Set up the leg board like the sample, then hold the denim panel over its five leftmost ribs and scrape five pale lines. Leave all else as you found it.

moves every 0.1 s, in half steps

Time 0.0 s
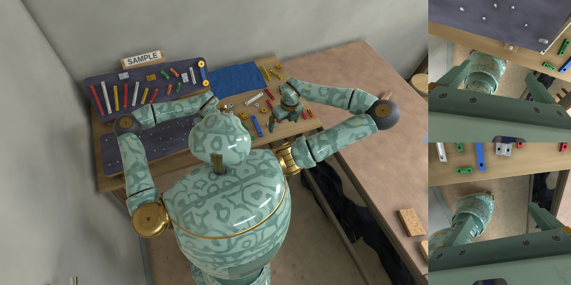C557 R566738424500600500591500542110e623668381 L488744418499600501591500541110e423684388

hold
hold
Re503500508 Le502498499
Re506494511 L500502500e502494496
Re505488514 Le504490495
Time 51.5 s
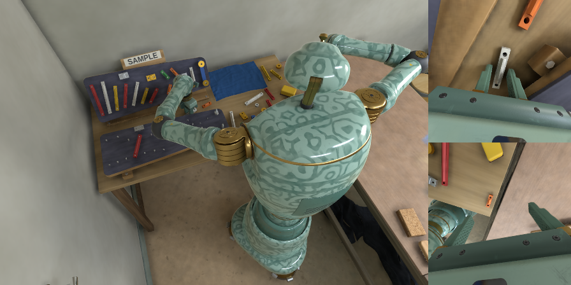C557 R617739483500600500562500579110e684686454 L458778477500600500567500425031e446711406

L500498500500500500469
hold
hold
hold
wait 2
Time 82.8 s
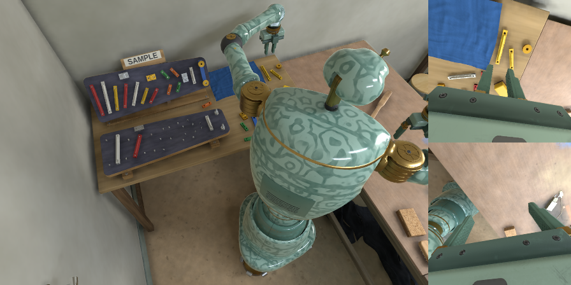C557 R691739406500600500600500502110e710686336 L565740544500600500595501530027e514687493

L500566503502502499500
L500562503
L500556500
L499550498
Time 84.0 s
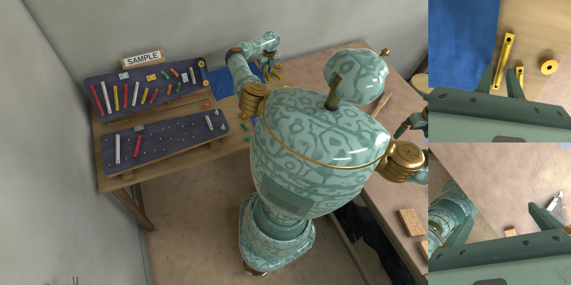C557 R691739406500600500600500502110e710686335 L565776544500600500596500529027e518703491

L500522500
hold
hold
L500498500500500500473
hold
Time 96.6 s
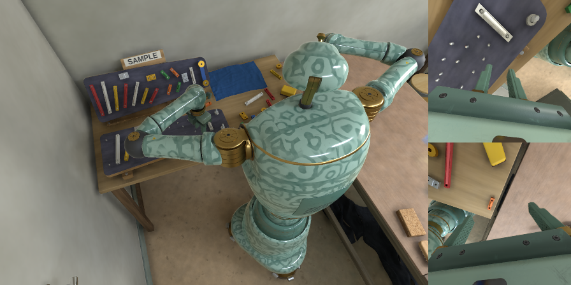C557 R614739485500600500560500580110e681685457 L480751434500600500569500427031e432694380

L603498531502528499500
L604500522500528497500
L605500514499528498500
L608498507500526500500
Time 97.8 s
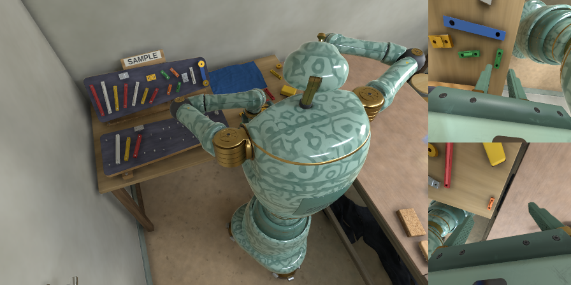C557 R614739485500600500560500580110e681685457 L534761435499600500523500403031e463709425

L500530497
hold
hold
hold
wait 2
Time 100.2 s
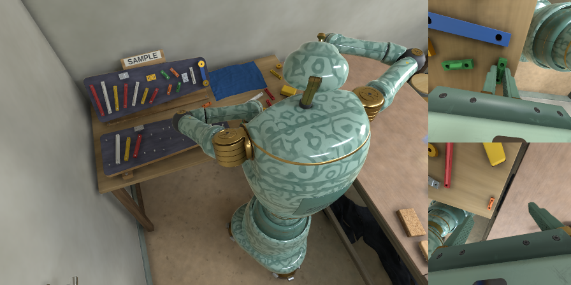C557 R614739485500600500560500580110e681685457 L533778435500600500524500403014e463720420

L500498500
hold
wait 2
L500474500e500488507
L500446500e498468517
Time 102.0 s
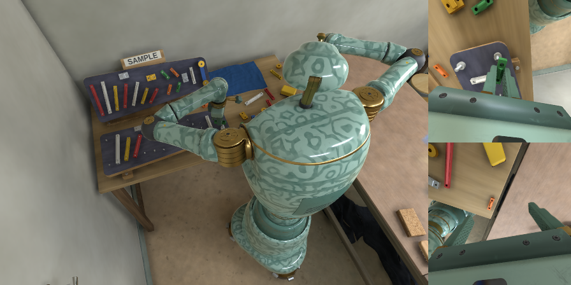C557 R614739485500600500560500580110e681685457 L499751441501600500483500401013e439702400

L395500516501536502500e473500433
L396500518501536502500
L396500518501536502500
L398500517500536500500
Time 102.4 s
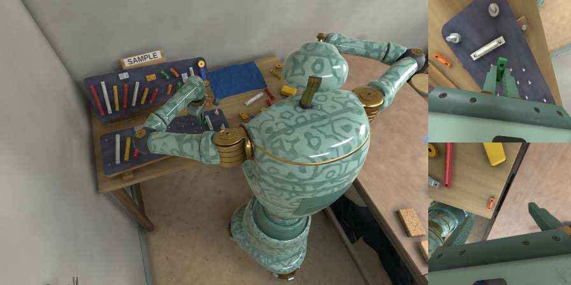C557 R614739485500600500560500580110e681686457 L473751446501600500455500411013e434702386

L398500517500536500500
L400502517501534502500
L418510514501530502500
L440522510501524502500
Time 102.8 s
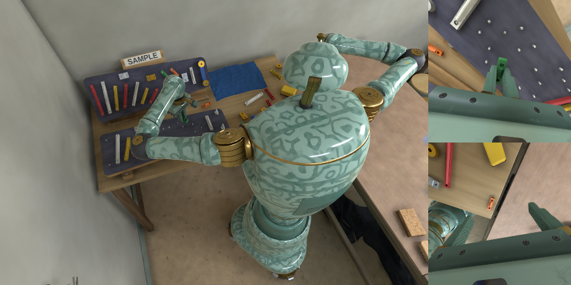C557 R614739485500600500560500580110e681686457 L454753449501600500436500423013e433702380

L466534505
L487540502
L498526501
L500508500
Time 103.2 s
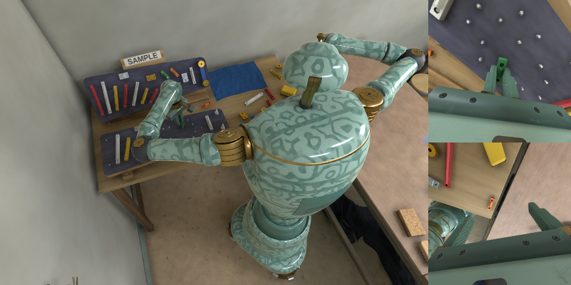C557 R614739485500600500560500580110e681686457 L451759449500600500433500426013e433705379

hold
hold
L502506499
L502512499
L500514497
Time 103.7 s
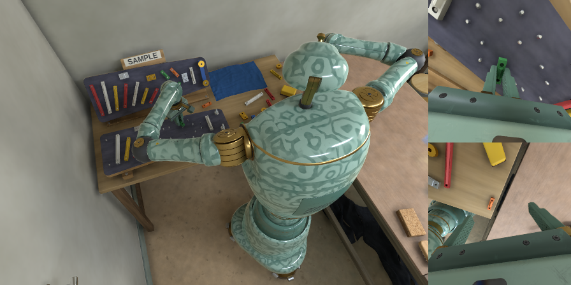C557 R614739485500600500560500580110e681686457 L451760449500600500433500426013e434705379

L500514497501502502500
L500514500
L500514500500500500500
hold
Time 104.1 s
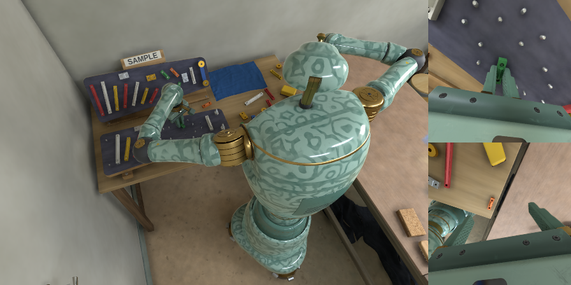C557 R614739485500600500560500580110e681686457 L451764449500600500433500426013e434707379

L500502497
hold
hold
L500500500500500500514
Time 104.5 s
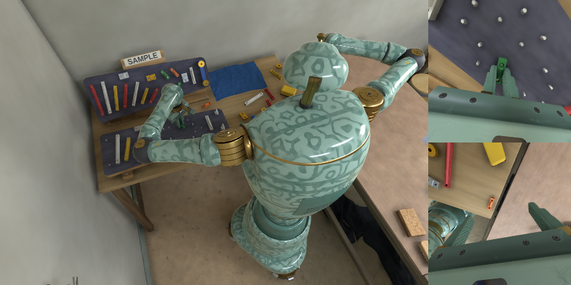C557 R614739485500600500560500580110e681686457 L451764449500600500433500426013e434707378

hold
hold
hold
L502494499
L502472499
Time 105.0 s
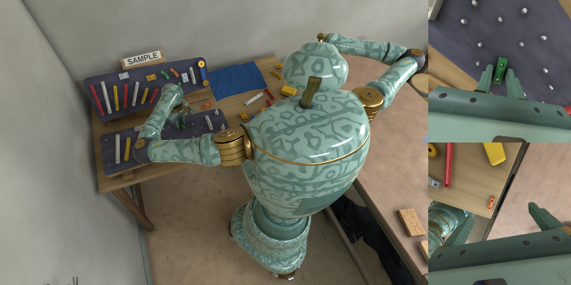C557 R614739485500600500560500580110e681686457 L451764449500600500433500426027e434707378

L507450500500500500516
L526440501500498500500
L548444501500496500500
L570464503498486501500
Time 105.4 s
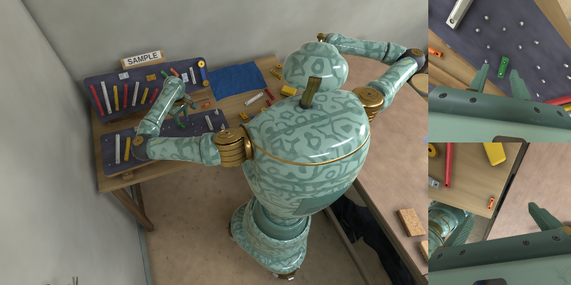C557 R614739485500600500560500580110e681686457 L456752449500600501434500425043e433702380

L588484504497476500500
L599494506499474498500
L605498504499476498500
L610500503500476500500
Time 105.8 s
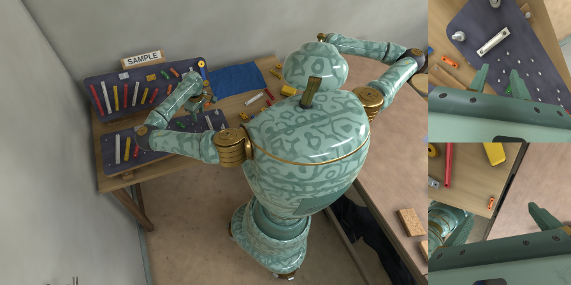C557 R614739485500600500560500580110e681686457 L477751450500600500448499415043e436702391

L611500505500476500500
L609498506500476497500
L608498504500476497500
L608498504500476500500
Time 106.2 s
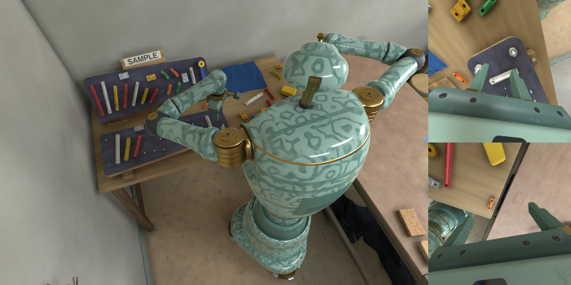C557 R614739485500600500560500580110e681686457 L500751452500600500464500407043e444702407

L608500504500476500500e559500579
L610500503499476498500e566500575
L610498503499478498500e571496572
L608498504500478497500
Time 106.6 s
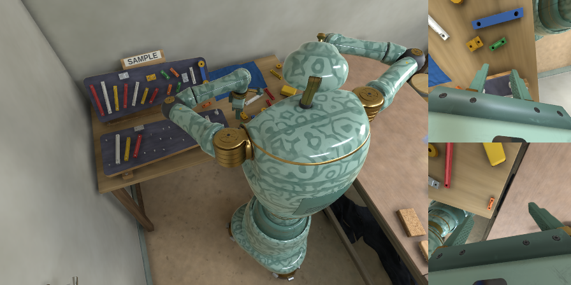C557 R614739485500600500560500580110e681685457 L524751453499600499481499402043e458701424

L608498504502476499500
L609498506500476500500
L608500504499476498500
L597508503500476497500e582504536
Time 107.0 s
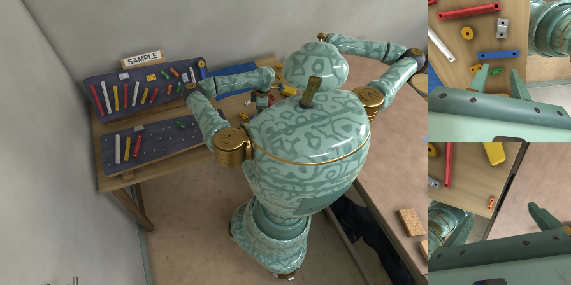C557 R614739485500600500560500580110e681685457 L544751454499600500496500400043e477698437

L582518503500476497500e572516523
L562542503e558534511
L541564502502494499500e540550500
L521566502e521554492
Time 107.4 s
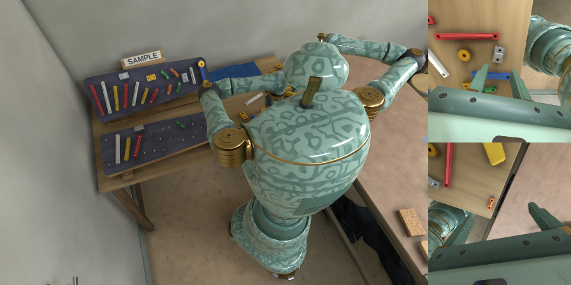C557 R614739485500600500560500580110e681686457 L560757454500600499509499400043e490704440

L506554501
L499530498
L499510498
hold
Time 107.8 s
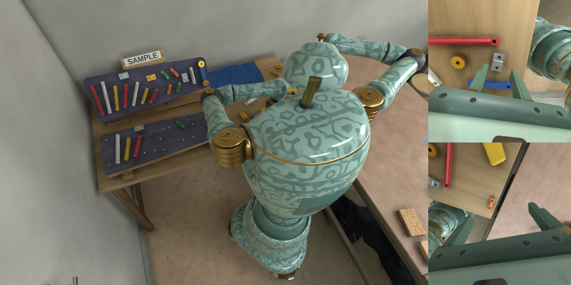C557 R614739485500600500560500580110e681685457 L562767454500600500510500400043e491710438

hold
L498516501
L498532504
L500540503
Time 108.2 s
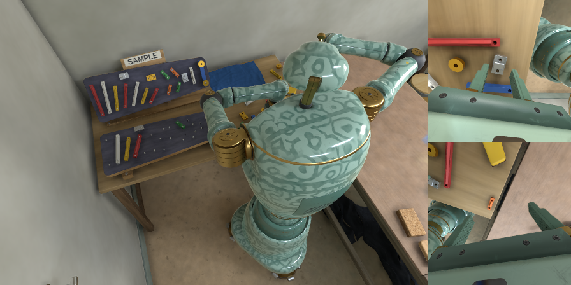C557 R614739485500600500560500580110e681685457 L562771455500600500510500400043e491712438

L498538501
L500534500
L500526500501500502500
L500516497
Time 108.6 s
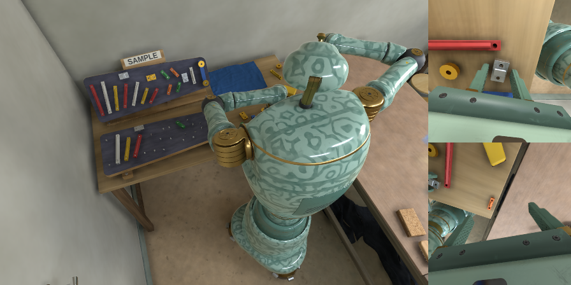C557 R614739485500600500560500580110e681685457 L562778455499600500509500400043e492717436

hold
hold
L500498500500500500460
L500498500500500500460
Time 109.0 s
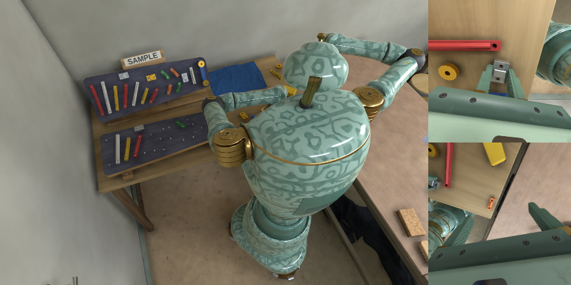C557 R614739485500600500560500580110e681685457 L562778455499600500509500400028e492717436

L500498500500500500472
hold
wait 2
L500472500
L500442500
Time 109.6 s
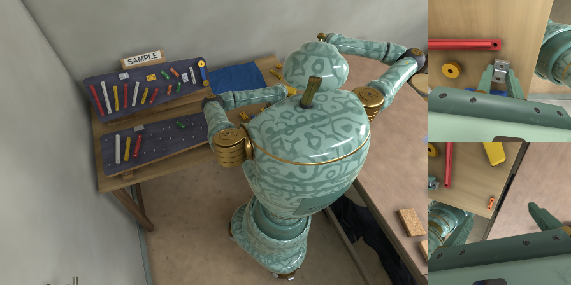C557 R614739485500600500560500580110e681685457 L562774455500600500510501400027e492716436

L500422500
L496414498e490444517
L483414498
L468424497500504500500
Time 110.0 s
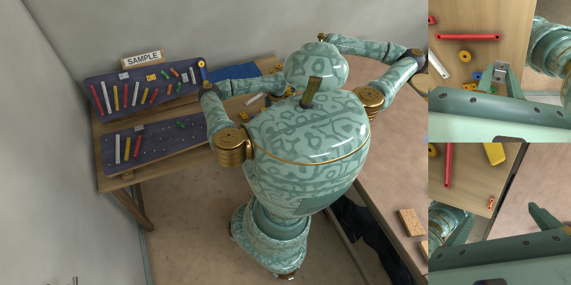C557 R614739485500600500560500580110e681686457 L559757455500600501509501400027e489704440

L459446496500516500500
L454470495500528500500
L442488493498534501500
L430496493498536501500
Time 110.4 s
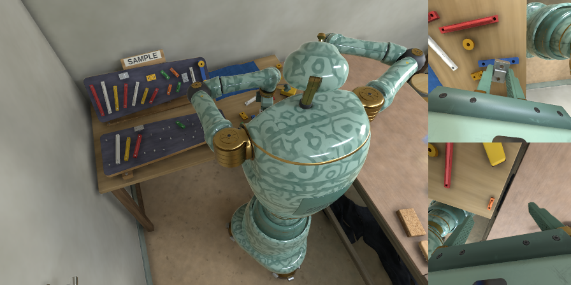C557 R614739485500600500560500580110e681686457 L548751454500600500488500401027e480699438

L422498493500538500500e432520463
L417498492500538500500
L416500491500538500500
L417500492500538500500
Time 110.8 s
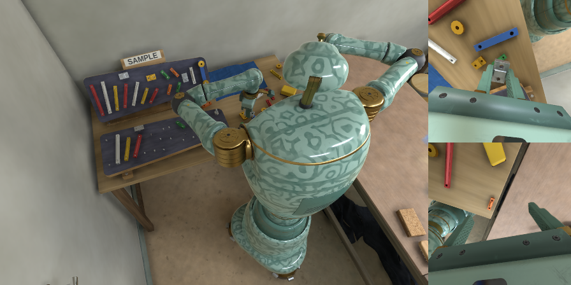C557 R614739485500600500560500580110e681685457 L530751452501600500461501408027e464703429

L417500492501538502500
L417500492500538503500e444514445
L417500492498538501500e449516441
L416500491500538500500e451514437
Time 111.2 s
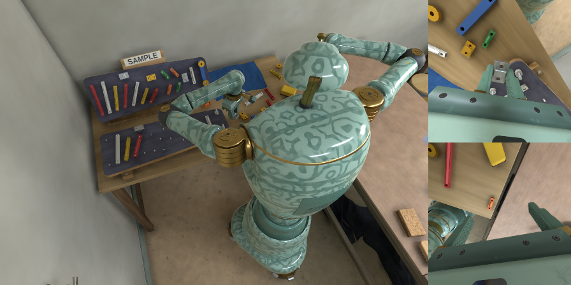C557 R614739485500600500560500580110e681685457 L512751451500600500437500423027e452706416

L417498492500538500500
L417498492501538502500
L417498492501538502500
L418500491500538500500
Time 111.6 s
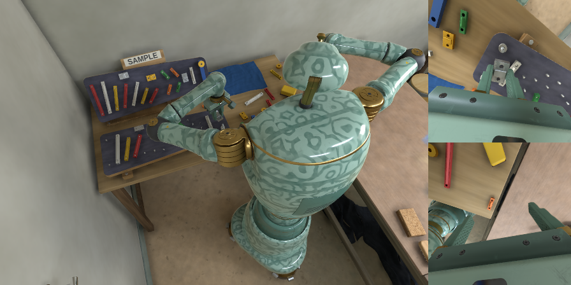C557 R614739485500600500560500580110e681686457 L497751449500600500419500441027e443708402

L417500492500538500500
L420500493500538500500
L432508493501532502500
L451518494500526503500
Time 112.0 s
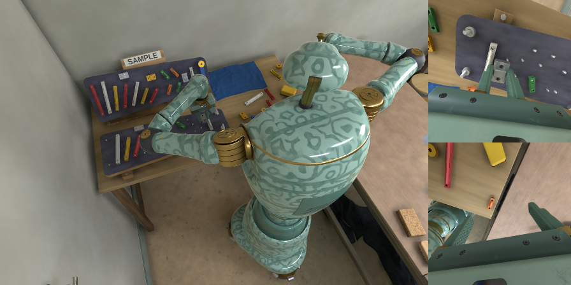C557 R614739485500600500560500580110e681686457 L480752448501600500407501464027e437708390

L470534497
L486542498500504500500e507530482
L496528498
hold
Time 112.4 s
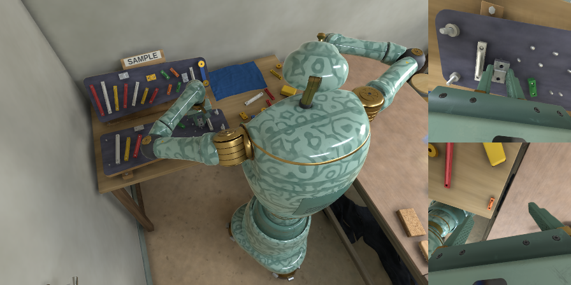C557 R614739485500600500560500580110e681685457 L476759447500600500405500470027e438713386

hold
hold
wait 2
L502504499
L502510499
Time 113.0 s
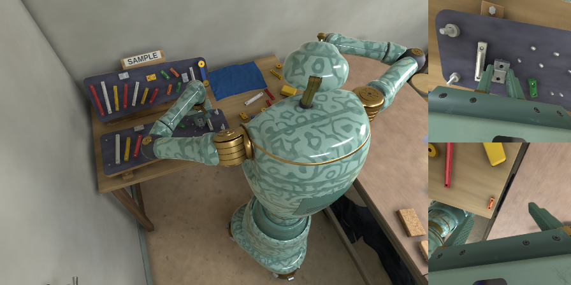C557 R614739485500600500560500580110e681685457 L476760447500600500405500470027e438713386

L500514497501500502500
L500514497
L502514499
L500514500
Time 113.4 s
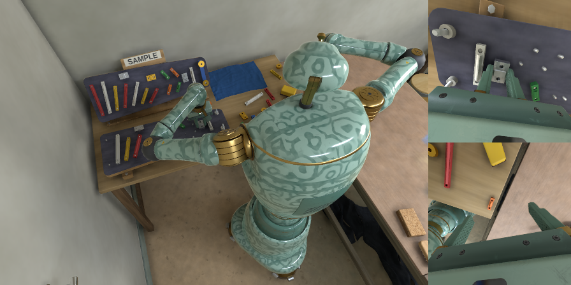C557 R614739485500600500560500580110e681685457 L476763447499600500405499470027e439715386

hold
hold
hold
L502500499500500500513
hold
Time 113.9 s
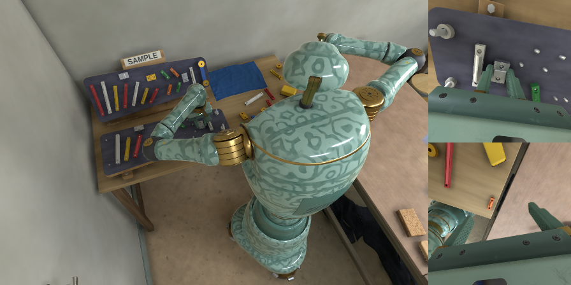C557 R614739485500600500560500580110e681685457 L476764447499600500405499470040e439716386

hold
L500500500
L500496500
L503472500
L513450500500500500491
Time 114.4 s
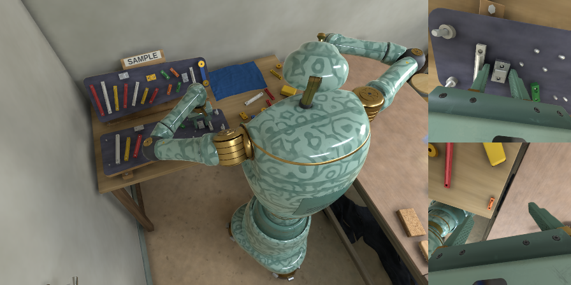C557 R614739485500600500560500580110e681685457 L476762447499600500405499470040e439715386

L542450503500496500500
L573462508499490498500
L596478511499486498500
L606492511500486500500
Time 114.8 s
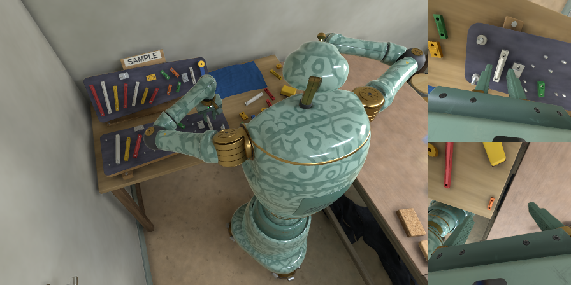C557 R614739485500600500560500580110e681685457 L490754449500600500407500464031e441711397

L610498510500486500500
L611498512499486498500e557506583
L611500512499486498500
L606506511499484498500
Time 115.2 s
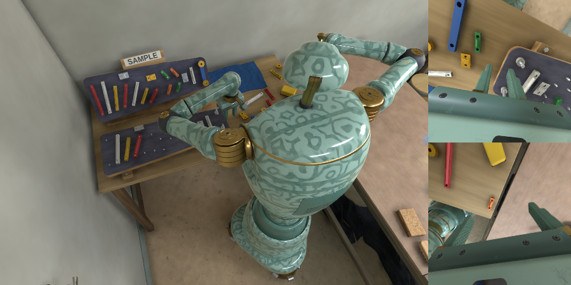C557 R614739485500600500560500580110e681685457 L511754451499600500410499456031e453711415

L587528510502488499500
L565550507502492499500
L536558501
L512552499e516550485
